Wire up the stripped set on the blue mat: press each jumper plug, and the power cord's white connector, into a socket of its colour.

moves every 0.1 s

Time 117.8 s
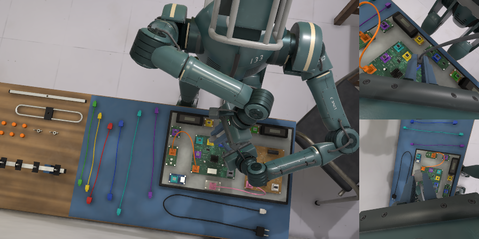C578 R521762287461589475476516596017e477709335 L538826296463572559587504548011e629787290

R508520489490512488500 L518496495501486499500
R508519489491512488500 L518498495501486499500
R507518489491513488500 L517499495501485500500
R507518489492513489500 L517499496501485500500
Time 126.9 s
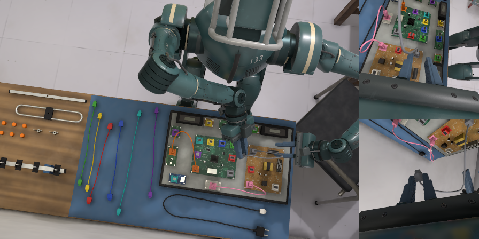C578 R548805279520560423577539550017e482719322 L582818286428568510514501599026e673777336

R497520487497517491500
R496521487498518490500
R496521487498517490500
R496522488499517490500e515523484
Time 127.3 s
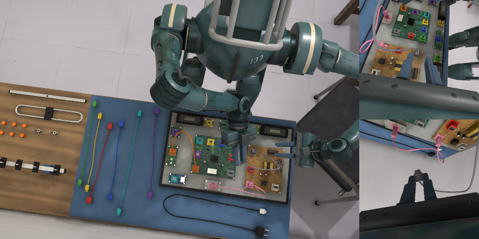C578 R547813274508556417592529528017e489729314 L581818286428568510514501599026e673777336

R496524489499517489500e514524485
R496525489499516489500e512526486
R497527490499516489500e508533484
R497528492498515489500e502541481
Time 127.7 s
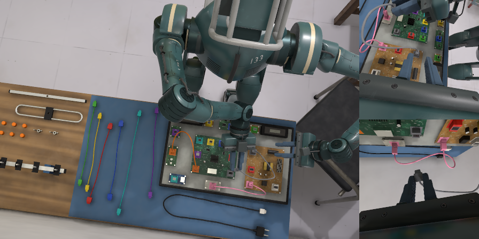C578 R545824269496555416599514505017e494740308 L582818286428568510514501599026e673777336

R498529495497514489500e502543483
R498528497496512491500e504541487
R499525499496509493500e501539490
R499521499497506495500
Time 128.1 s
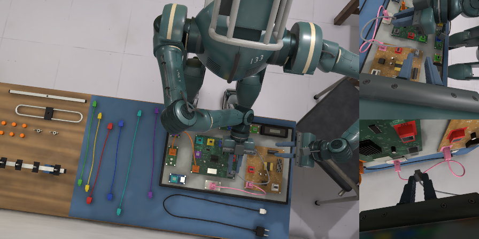C578 R545835268489551415599502489017e495758302 L582818286428568510514501599026e673777336

R499514500498503497500
hold
hold
hold
hold
